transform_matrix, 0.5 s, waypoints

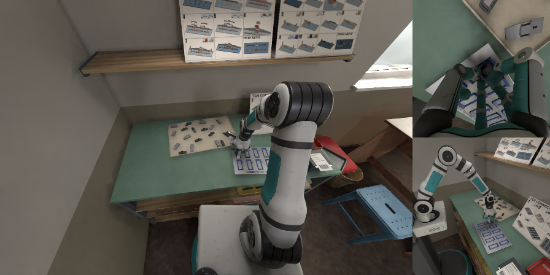R 539 -21 37, 4 1 -100, 3 -100 -1, 12, tips 0 -15 147, 25 -8 108, 7 11 147, -8 12 147, -25 -9 108. Base. Camera 20 188 794, 64 1 -77, 1 -100 0
matrix: 0.998 0.035 0.044 0.539 0.034 -0.999 0.009 -0.021 0.044 -0.007 -0.999 0.037; gripper: 0.012; thumb: 0.000 -0.015 0.147; index: 0.025 -0.008 0.108; middle: 0.007 0.011 0.147; ring: -0.008 0.012 0.147; little: -0.025 -0.009 0.108
base: 0.000 0.000 0.000

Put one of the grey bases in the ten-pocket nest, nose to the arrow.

matrix: 0.998 0.034 0.050 0.538 0.033 -0.999 0.012 -0.021 0.050 -0.010 -0.999 0.031; gripper: 0.000; thumb: 0.000 -0.008 0.143; middle: 0.004 0.005 0.144; ring: -0.006 0.007 0.144; little: -0.026 -0.008 0.109
